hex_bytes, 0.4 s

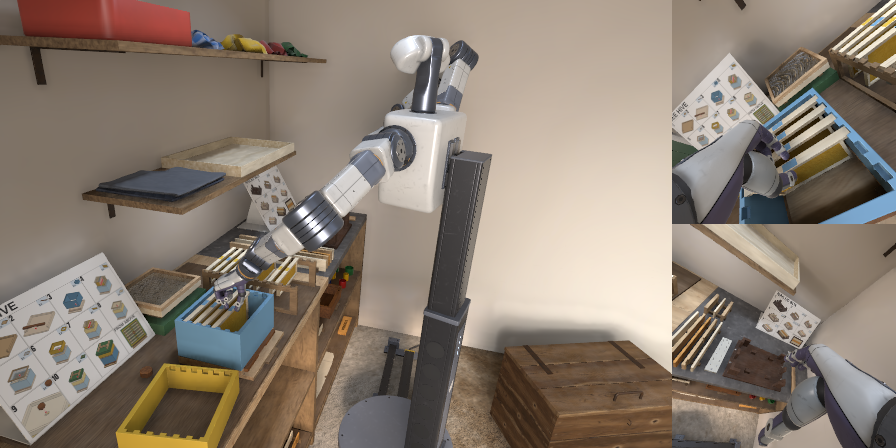R 188 373 1833, 0 100 0, -86 0 51, 96, tips 15 -12 123, 21 106 124, 4 106 125, -13 107 122, -28 104 102. L -273 674 1036, -1 100 0, 97 1 -25, 9, tips 15 -30 125, 16 -63 126, 7 -44 68, -10 -42 60, -22 -41 54. Base. Camera 835, 2 36 93, 100 -5 0

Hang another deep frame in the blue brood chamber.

8008008008008008000008008008008008008008008008008008008008008008008137F675E800800800E688008008007F97F27F280080080080080080080A810800800800800
